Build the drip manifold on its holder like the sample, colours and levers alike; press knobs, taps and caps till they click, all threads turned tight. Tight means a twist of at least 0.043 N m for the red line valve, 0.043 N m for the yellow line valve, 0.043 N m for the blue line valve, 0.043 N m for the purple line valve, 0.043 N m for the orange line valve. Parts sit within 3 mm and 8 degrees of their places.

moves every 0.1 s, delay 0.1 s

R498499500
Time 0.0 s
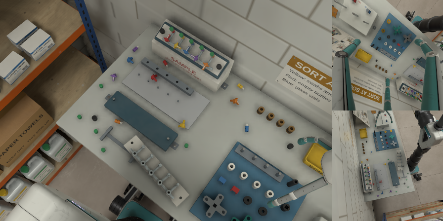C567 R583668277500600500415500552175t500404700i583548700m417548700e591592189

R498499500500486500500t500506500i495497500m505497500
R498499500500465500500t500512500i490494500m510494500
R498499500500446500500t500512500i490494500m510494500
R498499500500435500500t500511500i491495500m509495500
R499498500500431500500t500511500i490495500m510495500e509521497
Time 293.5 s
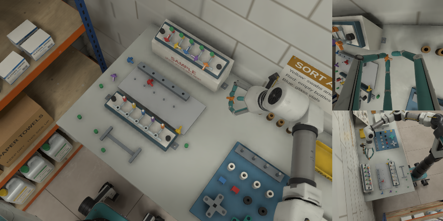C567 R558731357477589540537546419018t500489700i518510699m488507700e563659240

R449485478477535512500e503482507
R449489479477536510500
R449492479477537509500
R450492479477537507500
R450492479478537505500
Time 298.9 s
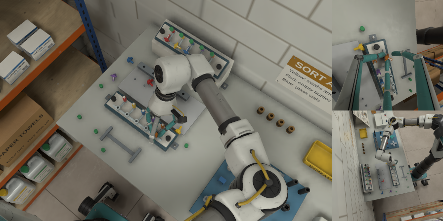C567 R495736326484594471404479483019t500485701i518510699m489504700e551658270

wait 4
R499501499
hold
hold
hold
Rt500497499m497502500
Rm497502499
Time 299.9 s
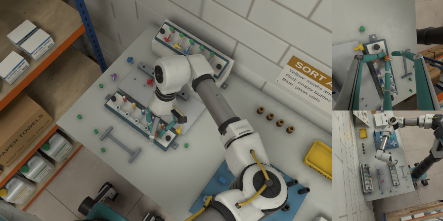C567 R495737326484594471404479483019t500485701i518510699m489505700e551658270

hold
Rt500496500m496502500
Rt500496500m495503501
Rm495504501
Rt500497499
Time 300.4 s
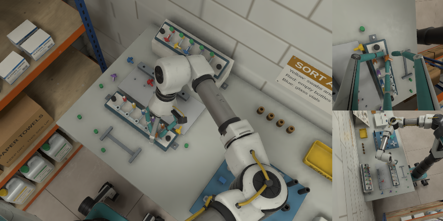C567 R495737326484594471404479483028t500479700i518510699m482509700e551658270

Rt500499499
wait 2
R498488500t500502500i499500500m502499499e503491499
R498479500502500498500t500503499i496498499m506497498
R497476498511498494500t500508498i489494497m512494496
R496482496519497490500t500501500i498499500m501500500
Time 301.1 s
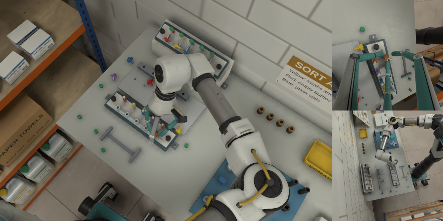C567 R495733326485595472403480483024t500480699i516509699m485508699e552655269

R495491494523496488500t500505499i494496498m505497499
R495500495521497488500t500497502i506504502m493504503
R496509497514498492500t500498501
R497515499
R498513500m498501500
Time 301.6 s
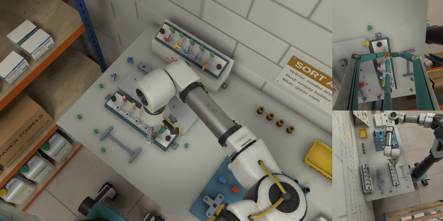C567 R495732326500600499403499476024t500481699i515509699m484509700e556652263

R499507500501500500500
hold
hold
hold
hold
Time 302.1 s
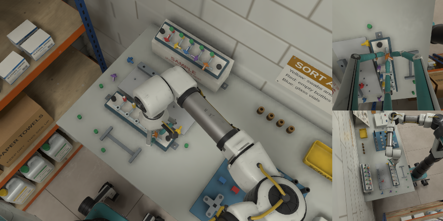C567 R495735326500600500403500476026t500481699i516510699m483510700e556653263

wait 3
R498500499t500506500i495497500m505497500
R499501500500500499500t500510500i491495500m509495500
Rt500504499i494496498m506496498
Rt500501500i499499500m501499500
Rt500501500i500499500m501499500
Rt500509498i492495498m508495498
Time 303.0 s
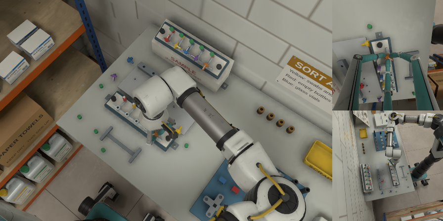C567 R495736326501600500403501476014t500486699i511507699m489507699e556653263

Rt500514495i483490493m516490493
R498499499t500518493i479487490m520488490
Rm519488491
Rt500516494i481487491
hold
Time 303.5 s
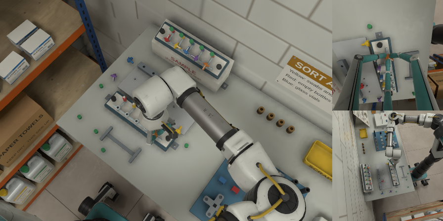C567 R495736326501600500403501476008t500489699i508506699m492505698e556653263

R499499500500496500500
R499499500500480500500
R499499499500461500500
R498499499500446500500
R498499499500443500500
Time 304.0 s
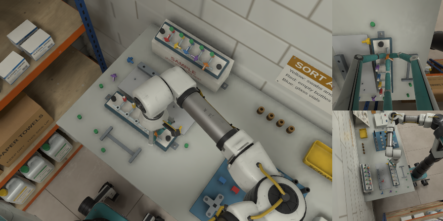C567 R495736326500600500413500451008t500489699i508506699m492505698e556652263

R499499499500457500500i482486491
hold
hold
hold
R498499500
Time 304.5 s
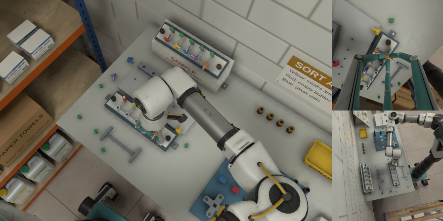C567 R495736326500600500443500418008t500489699i508506699m492505698e556651263

hold
hold
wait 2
Rt500523490i473480485m527483486
Rt500527488i468477481m531480483
R499503499500499500500t500528488i467477481m532480482
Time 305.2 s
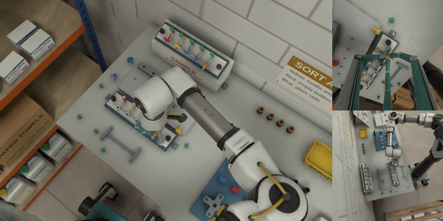C567 R495736326500600500443500418007t500489698i508506699m492505698e556651263

R499507499t500528488i467476480
R499510499m532479482
R499512499500499499500
R499512500
Rt500529487i464479480m535479480
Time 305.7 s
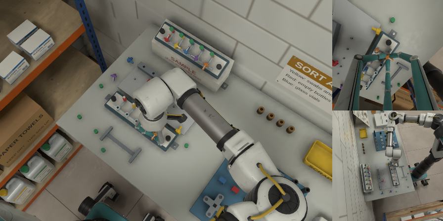C567 R495737326501600501444501417007t500490698i508506698m493505698e556652263

Rt500530486i463478479m536479479
Rt500531486i462477478m537478479
Rt500531486i462476477m537477478
hold
R499508499e501500498
R499505499
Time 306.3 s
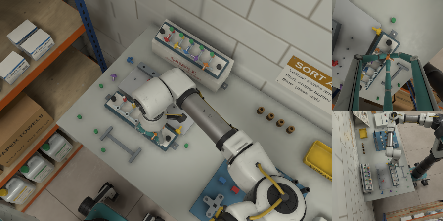C567 R495737326501600501445501417007t500490698i508506698m493505698e556652263

R499501499
R498497499
R498496499
R498496499
hold
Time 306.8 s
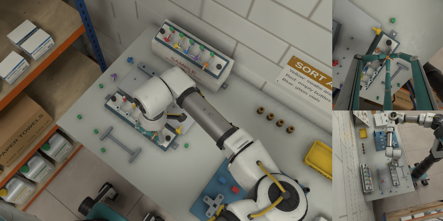C567 R495736326501600500445500417007t500490698i508506698m493505698e556651264

hold
hold
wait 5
R498495498
hold
hold
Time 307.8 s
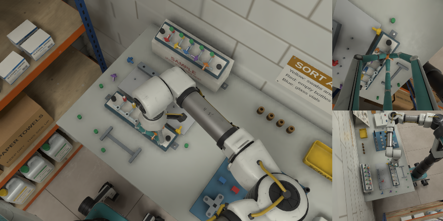C567 R495736326501600500445501417007t500490698i508506698m493505698e556650264

Rt500528488i467480482m533481482
Rt500512496i486491494m514492494
R498495499t500499500i501500500m499500500
Ri501501500m499500500
Rt500499499i501501499m499501499
Rt500499499i501501499m499501499
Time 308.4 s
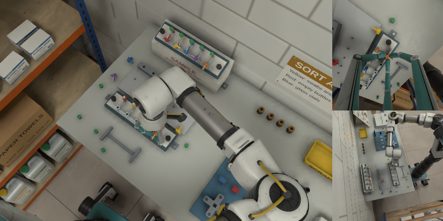C567 R495735326501600500445501417012t500486698i510507698m490506698e556650263

Rt500498500i503501500m497502500
Rt500498500
Ri503501500m497502500
Rt500498501i503501501m497501501
Rt500498501i503501501m497501501
hold
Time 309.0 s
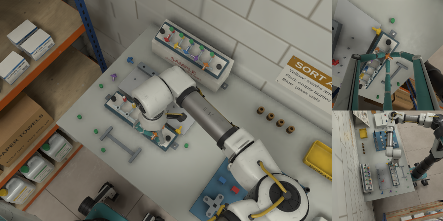C567 R495735326501600500445501417023t500482699i515509699m485509699e556650263

Rt500499500
Ri501500500
hold
hold
hold
R499500500
R499501500
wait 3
R498484499t500499500i501501500m498501500
